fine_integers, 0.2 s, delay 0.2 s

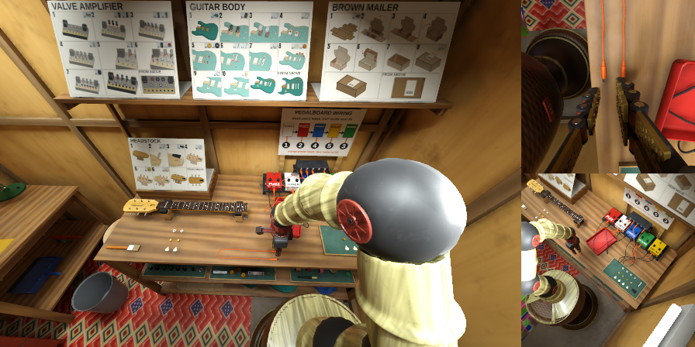R 365 73 104, 0 -1 -100, 99 -13 0, 22. Base. Camera 56 184 900, 70 -8 -71, -11 -99 0
36532,7261,10384,23602,20693,-87,2235,0,0,0

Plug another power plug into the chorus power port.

36239,8675,7661,23733,20456,-10,2536,-8,1,0
